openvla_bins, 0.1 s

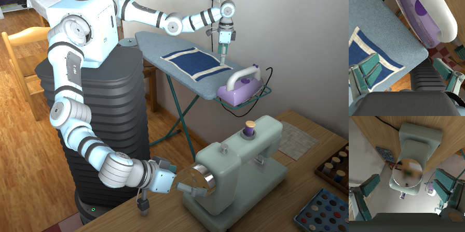R 38 181 733, 71 28 65, -61 -21 76, 120. L 226 -270 1281, 0 80 60, -15 60 -79, 120. Camera 819, 0 -80 -60

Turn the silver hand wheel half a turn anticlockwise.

133 129 133 130 128 126 255 128 128 128 128 128 128 255
